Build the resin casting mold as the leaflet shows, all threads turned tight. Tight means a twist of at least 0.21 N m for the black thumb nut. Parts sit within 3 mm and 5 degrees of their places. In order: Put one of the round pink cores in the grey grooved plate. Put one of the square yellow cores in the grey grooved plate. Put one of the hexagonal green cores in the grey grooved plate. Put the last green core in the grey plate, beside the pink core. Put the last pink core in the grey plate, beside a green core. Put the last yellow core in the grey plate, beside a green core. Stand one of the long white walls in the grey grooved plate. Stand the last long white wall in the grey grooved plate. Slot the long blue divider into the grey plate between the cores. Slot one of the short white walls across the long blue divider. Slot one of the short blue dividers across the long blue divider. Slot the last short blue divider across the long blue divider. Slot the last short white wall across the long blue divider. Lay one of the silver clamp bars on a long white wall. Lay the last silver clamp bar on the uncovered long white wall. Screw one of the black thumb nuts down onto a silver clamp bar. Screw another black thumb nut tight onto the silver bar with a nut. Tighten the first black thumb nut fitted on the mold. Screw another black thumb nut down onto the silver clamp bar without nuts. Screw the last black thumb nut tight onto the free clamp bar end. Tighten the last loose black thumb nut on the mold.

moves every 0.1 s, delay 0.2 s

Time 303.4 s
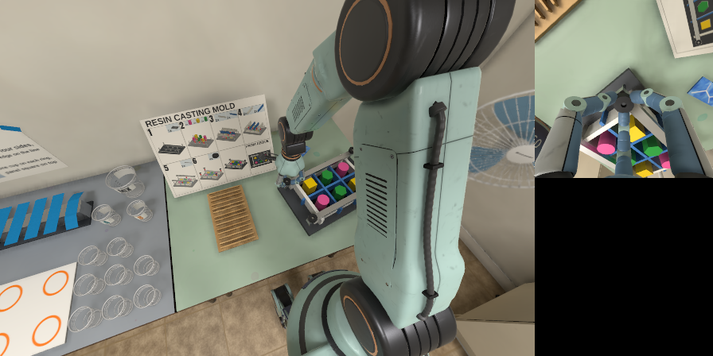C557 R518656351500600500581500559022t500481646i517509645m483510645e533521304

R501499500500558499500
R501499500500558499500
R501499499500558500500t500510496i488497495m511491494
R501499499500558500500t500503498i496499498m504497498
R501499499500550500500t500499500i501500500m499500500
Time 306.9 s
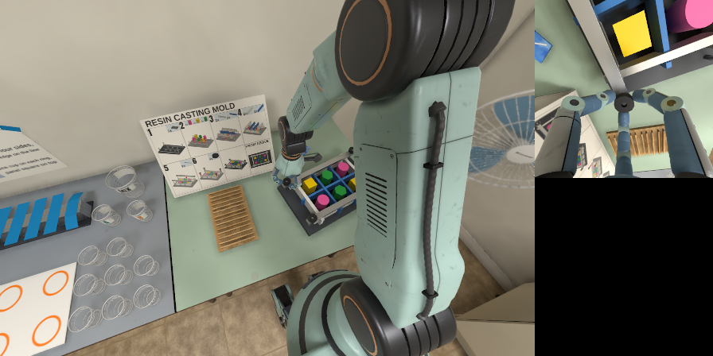C557 R519656351500600500464500407028t500478646i519511646m481511646e533521304

R500500500500504500500t500510496i487492494m515491493
R500499500500523500500t500511496i486492493m516491492
R500499500500545500500
R500500500500555500500t500511495i485492492m515490492
R500500500500557500500t500513494i483491491m517488490
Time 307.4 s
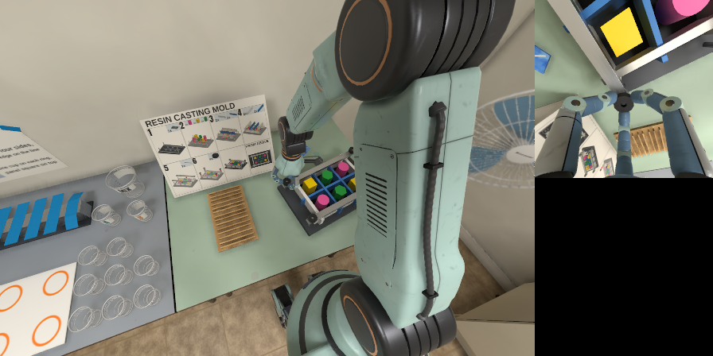C557 R518656351500600500434500425023t500481646i517509645m483511646e533521304

R500500500500556500500t500515493i480490489m519487488
R500500500499557500500t500516491i478489487m521485486
R500499500499557500500
R500499501500556500500
R500500501500556500500t500516492i479488487
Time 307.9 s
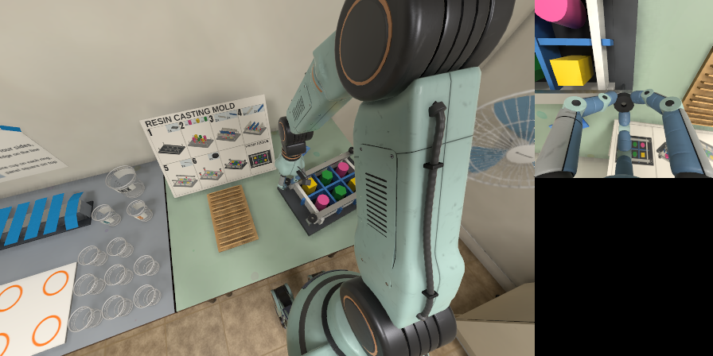C557 R518656351500600500402500522022t500481645i517510645m483510646e533521304

R500499501500557500500
R500499501499557500500
R500499501499557500500
R501499500500557499500
R501499500500556499500
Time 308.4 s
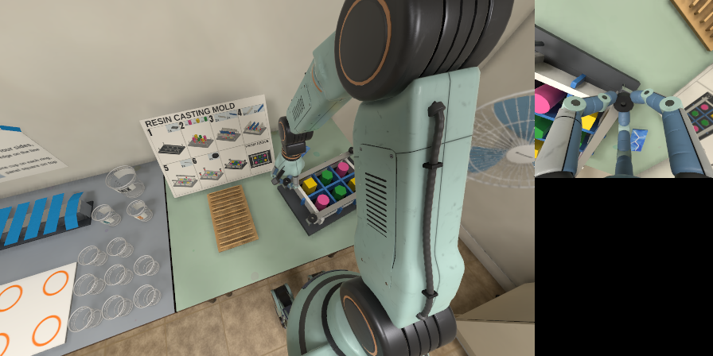C557 R518656351499600500472500596022t500481645i517509645m484510645e533521305

R500499500500556500500i478490487m519485487
R501499501500557500500
R501499501500557500500t500514493i481492490m516487490
R500499500500553500500t500513494i484494492m513488492
R500499500500533500500t500515493i481493490m516487490
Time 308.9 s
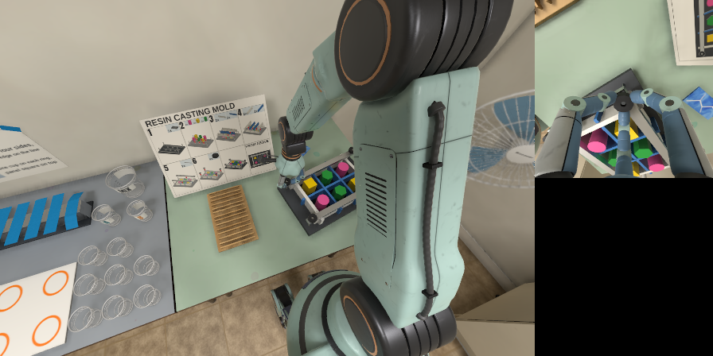C557 R519656351500600500571500571022t500480646i517508645m484510645e533521305

Rt500517492i479492489m517484488
R500500501500502500500t500518491i477492488m518483487
hold
R500499501500502500500i477493488
R500499501500513500500
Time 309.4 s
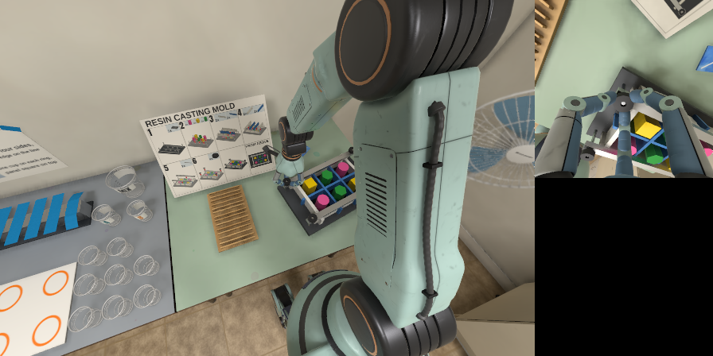C557 R519656351499600500588500547022t500480646i518508645m484511645e533521305

R500499501500525500500
R500499501500529500500m517482487
R500499501500528500500
R500499501500518500500i476495488m517481487
hold
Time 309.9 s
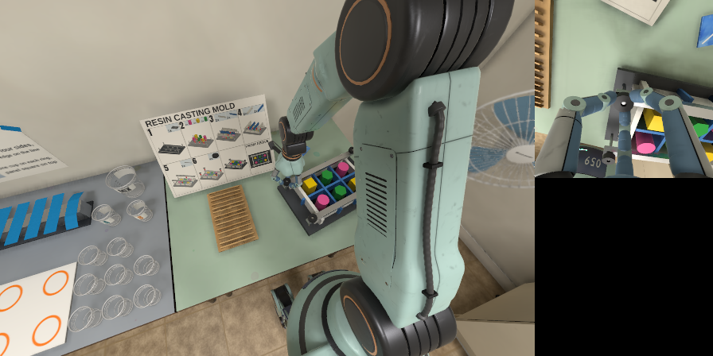C557 R518656351499600500599501510023t500480646i518507645m484511645e533521305

hold
Ri474496487m517484488
R501500502500503500500
R501500502500514499500
R501499501500525499500
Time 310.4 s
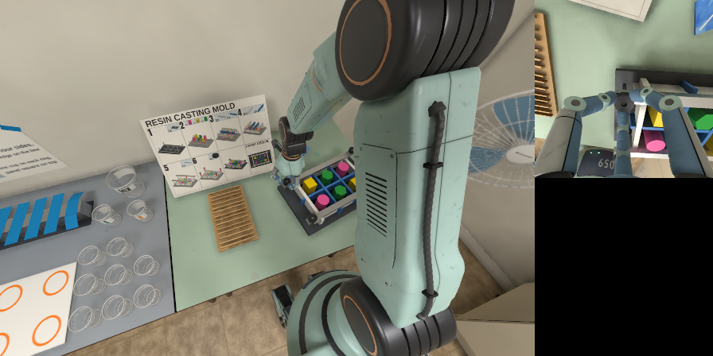C557 R518656351499600500600501504022t500481646i519507645m483508645e533521305

R501499501500530500500
R501500501500528500500
R502500501500518500500t501517491i474497487m517486488
R502500500500507500500t501517491i474499487m518483487
Rt501517491i475501488
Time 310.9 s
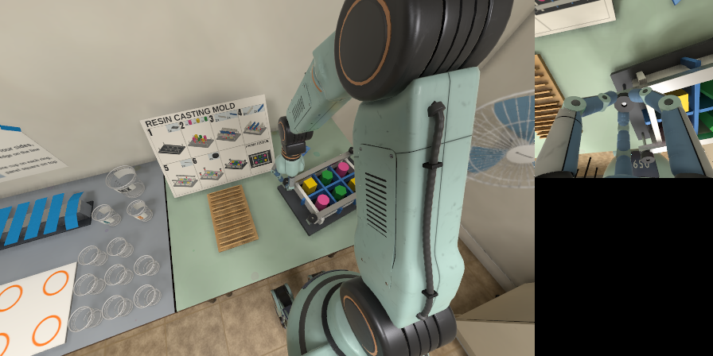C557 R518656351499600500592500461022t500481645i517505645m483509646e533521305

hold
R501500499500503500500t501518491i474501487m520481485
R501500499500513500500t501518490i473501486m521480484
R501499499500524500500t501518490
R501499499500530499500t501518490i472502486
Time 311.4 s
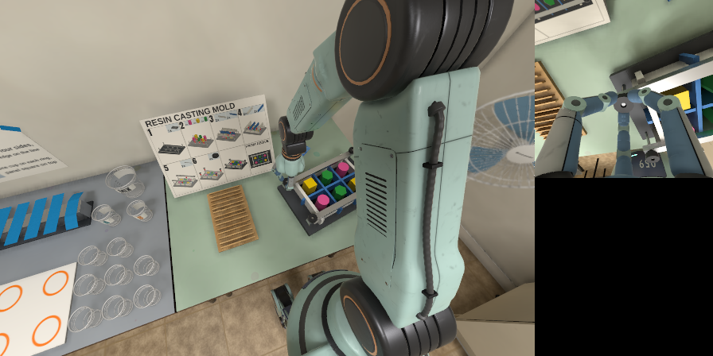C557 R518656351499600500588501453021t500482645i517505645m483510646e533521305

R501500499500529499500t501518491i472503486m519477484
R501500498500518500500t501517491i471505487m518474484
Rt501517491i471507486m516471483
hold
Rt501517491i470508487m515469483
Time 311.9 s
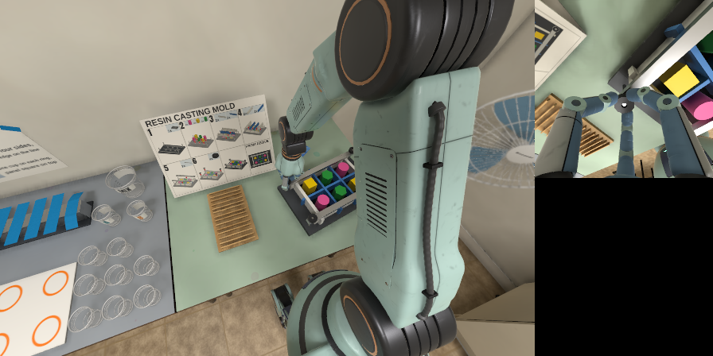C557 R518656351499600500566501425021t500482645i517502644m485515646e533521304

Rt501513493i477504490m515477487
Rt500504498i493500498m505493497
Rt500499500i501501500m499501500
Rt500497500i502503500m497502500
R501500499t500497500i503504500m496502500
R501500499500501500500
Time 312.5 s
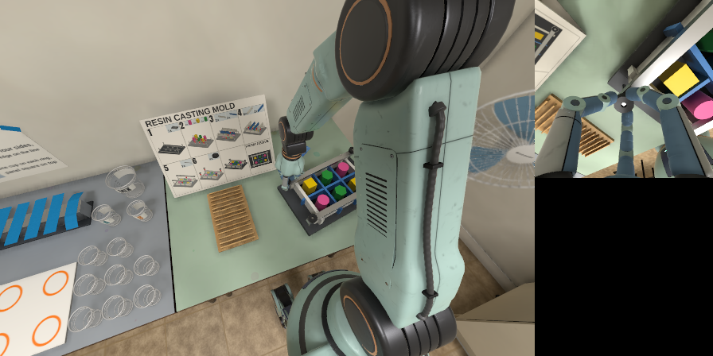C557 R518656351499600500565501424025t500480645i520501645m485516646e533521304

Rt500499500
Rt500499500
Rm499500500
hold
Ri501503500m498499500
Rt500498501i501505502m497498501
Rt500497501i501506502m497497501
R500499500i501506502m497498501
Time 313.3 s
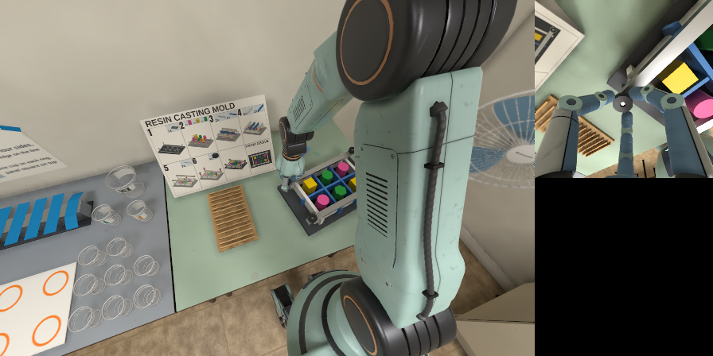C557 R519656351499600500565501424032t500477645i522506645m481517646e533521304

R500491500
R500483501500499500500m499499500
R504478502500492500500
R509478505500482500500t500498501i501501500m498500500
R516485510500468500500
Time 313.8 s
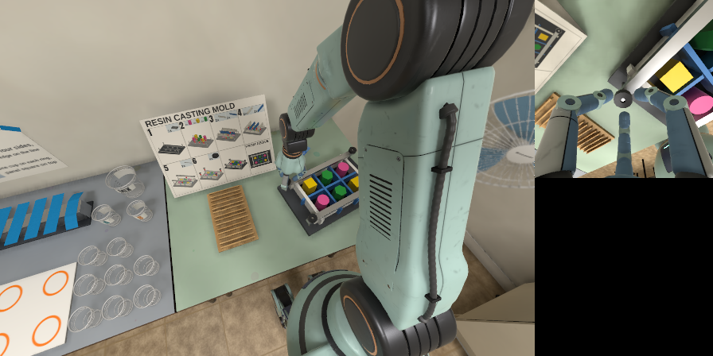C557 R519651351499600500566501425036t500474646i523513647m477514647e535518300

R522495513500457500500i501501500
R525500515500451500500
R527500515500448500500
R527500515500447500500
R526501515501447500500
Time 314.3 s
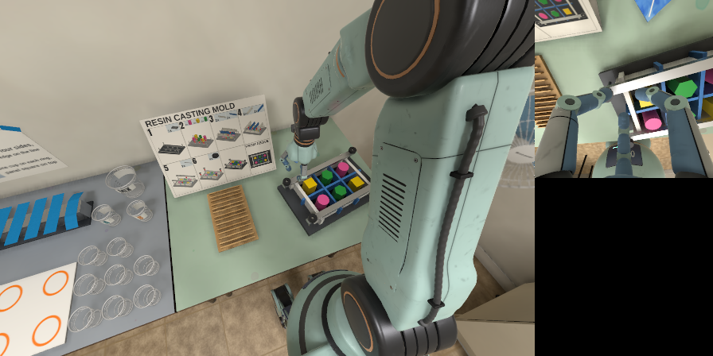C557 R530646357499600500599501488039t500472647i524514647m476514647e540518301

R526501515501447500500
R526500515501447500500
R526500515500446500500
R527500515501446500500
R527500515501447500500
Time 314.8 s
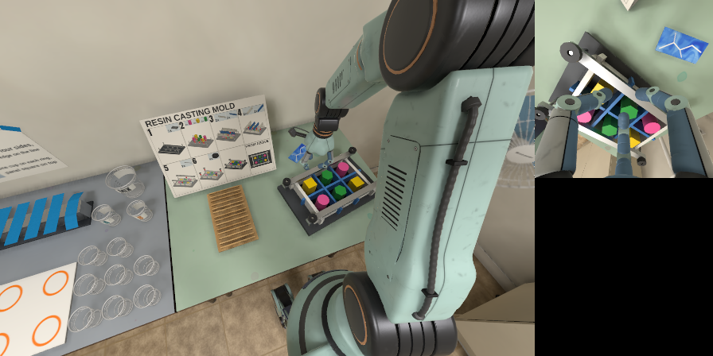C557 R544646366499600500564500577040t500472647i524514647m476514647e545520306

R526500515501447500500
R526500515501448500500
R526501515500447499500
R526500515501447499500
R526500515501447500500
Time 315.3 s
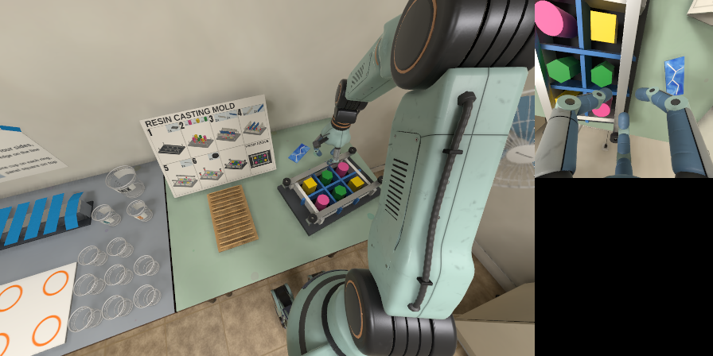C557 R559646374499600500469500595040t500472647i524514647m476514647e551524311

R527500515501447500500
R527501515500447500500
R526501515500447500500
R525501515501448500500
R525502514501450500500
